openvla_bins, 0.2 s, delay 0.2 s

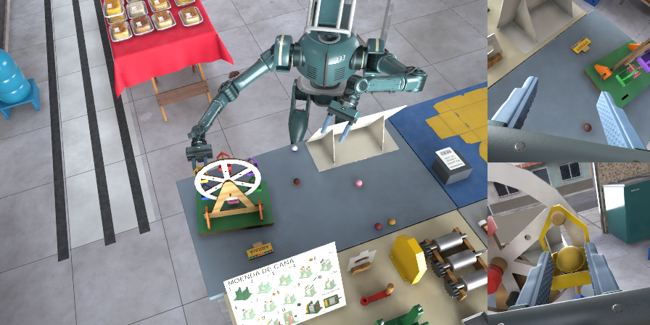R -182 34 1721, 10 79 -60, -99 14 1, 36. L 338 -105 1566, -40 89 22, -78 -45 43, 68. Base. Camera 1631, -9 -60 -79

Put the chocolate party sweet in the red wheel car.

128 128 127 128 128 128 92 128 128 128 128 128 128 157 128 128 128
